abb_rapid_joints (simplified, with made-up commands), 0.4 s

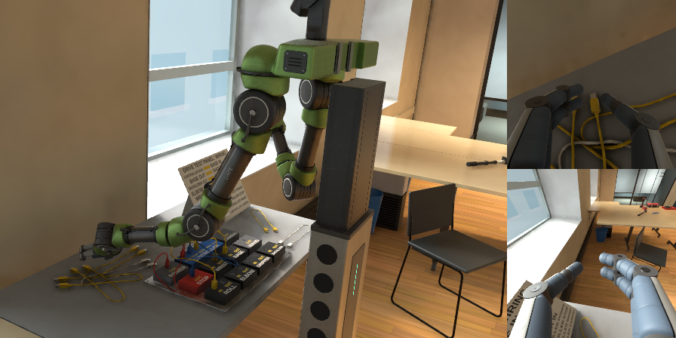R joints 38 7 127 -1 -62 100, 467 -633 427, 15 -93 -34, -98 -19 8, 24, tips 0 -21 145, 12 20 146, -12 20 146. L joints 11 17 60 52 -65 11, 702 227 52, 82 -10 -56, -33 -88 -33, 24, tips 0 21 145, 12 -20 147, -12 -20 146. Torso joints 751. Base. Camera -551 1465 927, 44 -85 -29, -88 -48 7
T_ROB_R: MoveAbsJ [37.8,7.1,127.2,-0.5,-62.4,99.9], v10, fine, tool0;
T_ROB_R: g_MoveTo 23.8;
T_ROB_R: Set_thumb [0.0,-20.9,145.1];
T_ROB_R: Set_index [11.5,19.7,146.4];
T_ROB_R: Set_middle [-11.5,20.1,146.3];
T_ROB_L: MoveAbsJ [11.2,16.8,59.8,52.0,-64.6,11.3], v10, fine, tool0;
T_ROB_L: g_MoveTo 24.4;
T_ROB_L: Set_thumb [0.0,21.4,145.3];
T_ROB_L: Set_index [11.5,-20.0,146.7];
T_ROB_L: Set_middle [-11.5,-20.2,146.3];
Set_torso [751.2];
Set_base [0.0,0.0,0.0];

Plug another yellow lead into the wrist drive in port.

T_ROB_L: MoveAbsJ [12.0,21.6,45.5,55.8,-60.7,1.5], v150, fine, tool0;
T_ROB_L: g_MoveTo 18.0;
T_ROB_L: Set_thumb [0.0,17.4,144.3];
T_ROB_L: Set_index [11.5,-17.0,145.7];
T_ROB_L: Set_middle [-11.5,-17.2,146.3];
Set_base [0.0,0.1,0.0];
